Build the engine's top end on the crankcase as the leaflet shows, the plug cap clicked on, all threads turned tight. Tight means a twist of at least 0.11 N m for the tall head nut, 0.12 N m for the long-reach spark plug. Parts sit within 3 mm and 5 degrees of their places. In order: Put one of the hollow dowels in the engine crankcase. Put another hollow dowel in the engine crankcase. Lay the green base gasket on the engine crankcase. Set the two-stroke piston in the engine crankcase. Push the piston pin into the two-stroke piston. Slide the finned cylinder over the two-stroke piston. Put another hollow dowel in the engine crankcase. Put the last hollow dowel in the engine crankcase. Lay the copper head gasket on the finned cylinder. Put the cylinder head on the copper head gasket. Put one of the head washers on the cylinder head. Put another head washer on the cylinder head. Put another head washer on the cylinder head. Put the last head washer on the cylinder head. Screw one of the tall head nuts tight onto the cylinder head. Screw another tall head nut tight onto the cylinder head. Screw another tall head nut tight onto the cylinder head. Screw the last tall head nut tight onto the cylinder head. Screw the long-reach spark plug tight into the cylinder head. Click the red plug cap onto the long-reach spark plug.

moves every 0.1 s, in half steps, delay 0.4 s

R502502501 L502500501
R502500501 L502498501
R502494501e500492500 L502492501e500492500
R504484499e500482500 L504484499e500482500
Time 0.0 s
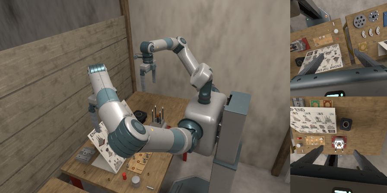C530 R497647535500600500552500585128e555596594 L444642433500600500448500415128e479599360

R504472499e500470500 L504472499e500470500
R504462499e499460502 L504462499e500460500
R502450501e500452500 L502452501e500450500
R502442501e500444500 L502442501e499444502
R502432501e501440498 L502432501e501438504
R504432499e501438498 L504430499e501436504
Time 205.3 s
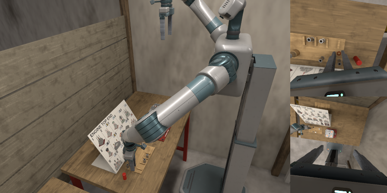C530 R528571558500600500541500591128e579520624 L465743447500600500484500401024e497617393

L502500501
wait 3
L502482501e497484497
L502458501500498500500
L503424503500488500500
L507396510500474500500
L512376524500462500500
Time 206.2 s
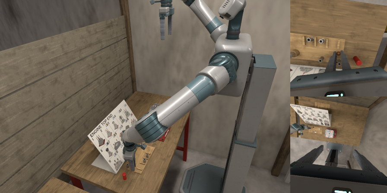C530 R528571558500600500541500591128e579520624 L465743447500600500484500401018e497617393

L520368539500456500500
L529372558500454500500
L535382574501452498500
L545398592499452498500e473470530
L549412605501452498500
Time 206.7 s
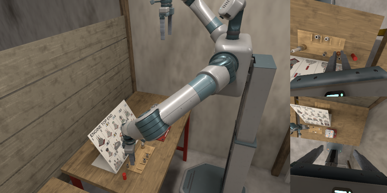C530 R528571558500600500541500591128e579520624 L465729448500600500494500400018e498610388

L554428617500452500500
L556440624500452500500
L560446627500450500500
L561450629500450500500
L561452629500450500500e447502608
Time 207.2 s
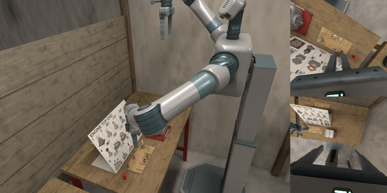C530 R528571558500600500541500591128e579520624 L471708460500600500522500403018e496603389

L559452629500452500500e449500614
L559454629501452498500e453498622
L561452629502452499500e459498623
L561452629502452501500
L562454628500452500500
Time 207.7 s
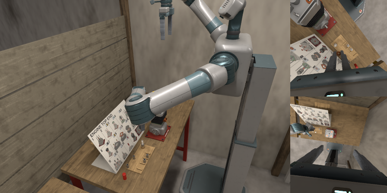C530 R528571558500600500541500591128e578520624 L482695486500600500555500417018e486604405

L558464625500452500500
L553480615500456500500
L539504584502464501500
L525526551502474501500
L512528522502484501500
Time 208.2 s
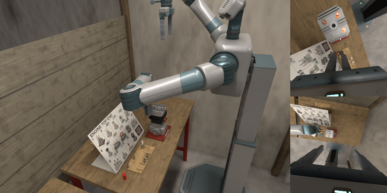C530 R528571558500600500541500591128e579520624 L493686511500600500579500438018e478604429

hold
hold
hold
hold
hold
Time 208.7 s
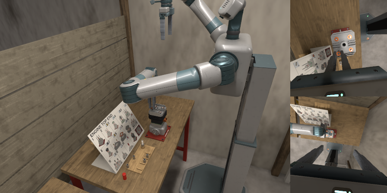C530 R529571558500600500541500591128e579520624 L500686527500600500591500458018e476607447

hold
hold
L502502499
L503502497
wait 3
L502504499
L502508499
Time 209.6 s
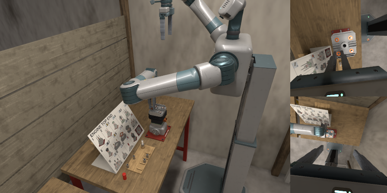C530 R528571558500600500541500591128e579520624 L500687527500600500591500459018e476608447

L501512498
L501514498
L502516499
L502518501
L502518501
L502516501
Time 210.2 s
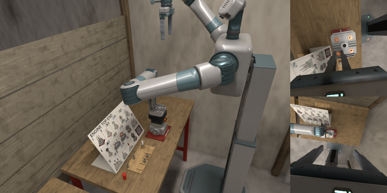C530 R528571558500600500541500591128e579520624 L500688527500600500591500459018e476609446

L502512499
hold
hold
hold
L502502499500500500510
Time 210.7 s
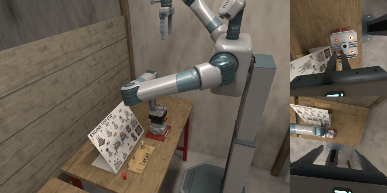C530 R528571558500600500541500591128e579520624 L500691527500600500591500459018e477610447

L502502501500500500507
hold
L500502500
hold
hold
L500484500e497482503
